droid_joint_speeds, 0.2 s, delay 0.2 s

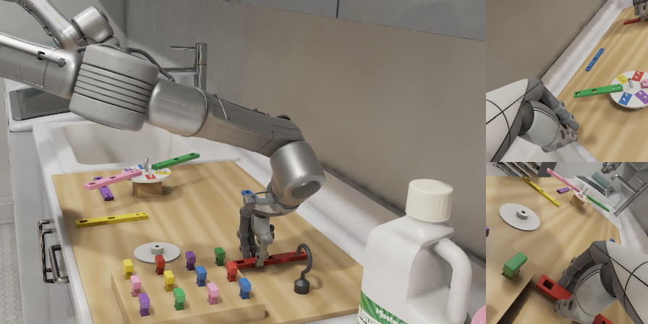R joints 59 65 -74 71 131 -63 -89, 627 -408 31, 0 1 -100, 1 100 1, 18, tips 15 31 134, 25 65 135, 7 65 136, -11 43 70. L joints 78 80 -94 135 46 -44 63, 559 215 200, 0 0 -100, -87 50 0, 0, tips 17 -43 134, 26 -55 136, 7 -55 135, -11 -43 71. Torso joints 891. Base. Camera 146 -1330 541, 42 86 -30, 90 -42 4

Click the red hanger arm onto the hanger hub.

[0.43, 0.08, -0.10, 0.04, 0.11, -0.65, -0.33, 0.98, 0.000, 0.000, 0.000, 0.000, 0.001, -0.005, 0.002, -0.005, -0.004, 0.000, 0.000, -0.006, 0.02, 0.01, 0.00, 0.00, 0.04, 0.00, -0.02, 1.00, -0.004, 0.039, 0.012, 0.004, -0.016, 0.005, 0.001, -0.021, 0.003, 0.000, 0.000, -0.006, -0.010, 0.000, 0.000, 0.00]
